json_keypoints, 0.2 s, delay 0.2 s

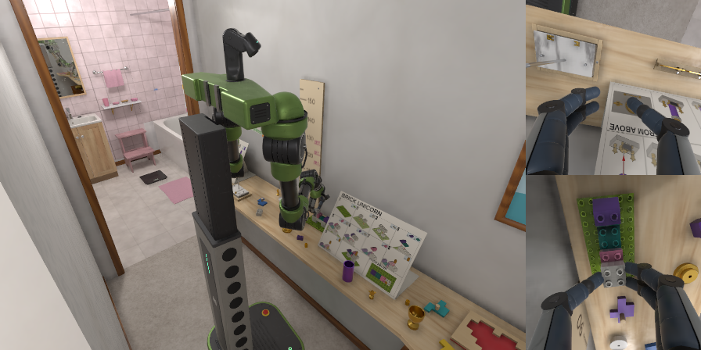R 483 85 940, -4 -2 -100, -99 -16 5, 25, tips 0 -21 144, 12 22 146, -12 22 147. L 262 738 1023, 0 0 -100, -25 97 0, 37, tips 0 28 146, 12 -27 147, -12 -27 146. Base. Camera -403 -953 1893, 42 77 -47, 86 -50 -5
{"right": {"points": [487.9, 86.9, 1059.7, 504.9, 88.4, 938.8, 460.3, 81.2, 940.9], "thumb": [0.0, -20.6, 144.1], "index": [11.5, 21.7, 146.5], "middle": [-11.5, 21.8, 146.5]}, "left": {"points": [262.3, 738.2, 1142.9, 254.7, 765.8, 1022.9, 268.8, 710.2, 1022.9], "thumb": [0.0, 27.7, 145.7], "index": [11.5, -26.7, 146.6], "middle": [-11.5, -27.0, 146.4]}, "base": [0.0, 0.0, 0.000]}

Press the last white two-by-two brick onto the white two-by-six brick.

{"right": {"points": [487.5, 85.2, 1042.9, 497.3, 85.7, 922.3, 467.2, 80.8, 923.7], "thumb": [0.0, 3.9, 133.5], "index": [11.5, -1.2, 137.5], "middle": [-11.5, -1.1, 137.5]}, "left": {"points": [262.5, 738.4, 1142.7, 254.8, 766.1, 1022.7, 268.9, 710.4, 1022.7], "thumb": [0.0, 27.5, 145.6], "index": [11.5, -26.8, 146.6], "middle": [-11.5, -26.9, 146.4]}, "base": [0.0, -0.1, 0.000]}
